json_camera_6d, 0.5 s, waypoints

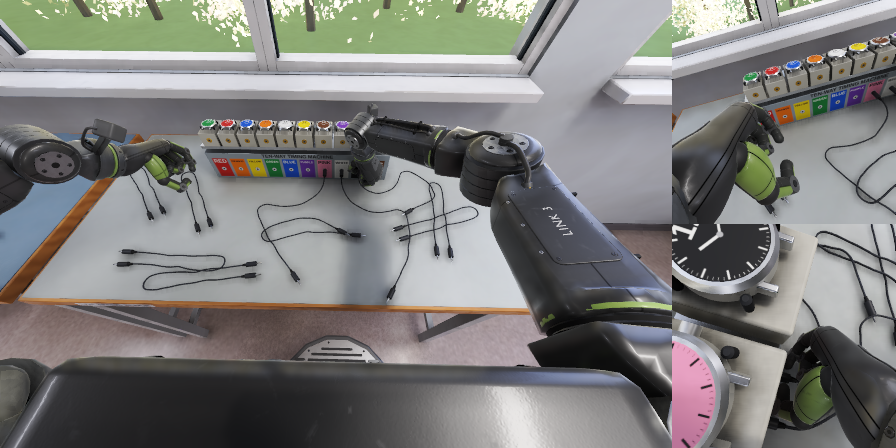R 73 -161 739, -42 15 90, 86 39 33, 10, tips 14 29 107, 18 63 108, 7 44 65, -10 43 56, -22 42 51. L -328 -106 516, 42 43 80, 9 86 -51, 13, tips 17 -27 106, 18 -67 108, 6 -44 74, -10 -41 66, -21 -39 60. Base. Head 1 56. Camera 557, 0 -56 -83
{"right": {"position": [0.073, -0.161, 0.739], "rotation": [0.302, -0.909, 0.288, 0.857, 0.391, 0.335], "gripper": 0.010, "thumb": [0.014, 0.029, 0.107], "index": [0.018, 0.063, 0.108], "middle": [0.007, 0.044, 0.065], "ring": [-0.010, 0.043, 0.056], "little": [-0.022, 0.042, 0.051]}, "left": {"position": [-0.328, -0.106, 0.516], "rotation": [0.905, -0.282, -0.318, 0.088, 0.857, -0.508], "gripper": 0.013, "thumb": [0.017, -0.027, 0.106], "index": [0.018, -0.067, 0.108], "middle": [0.006, -0.044, 0.074], "ring": [-0.010, -0.041, 0.066], "little": [-0.021, -0.039, 0.060]}, "base": [0.000, 0.000, 0.000], "head": [0.021, 0.970]}

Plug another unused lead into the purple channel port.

{"right": {"position": [0.144, -0.176, 0.608], "rotation": [-0.147, -0.960, 0.236, 0.892, -0.026, 0.450], "gripper": 0.013, "thumb": [0.016, 0.027, 0.106], "index": [0.017, 0.067, 0.108], "middle": [0.007, 0.044, 0.073], "ring": [-0.010, 0.040, 0.065], "little": [-0.022, 0.039, 0.058]}, "left": {"position": [-0.130, -0.082, 0.533], "rotation": [0.896, -0.112, -0.431, -0.151, 0.834, -0.531], "gripper": 0.013, "thumb": [0.017, -0.027, 0.106], "index": [0.018, -0.067, 0.108], "middle": [0.006, -0.044, 0.074], "ring": [-0.010, -0.041, 0.065], "little": [-0.021, -0.039, 0.060]}, "base": [0.000, 0.000, 0.000], "head": [0.021, 0.969]}
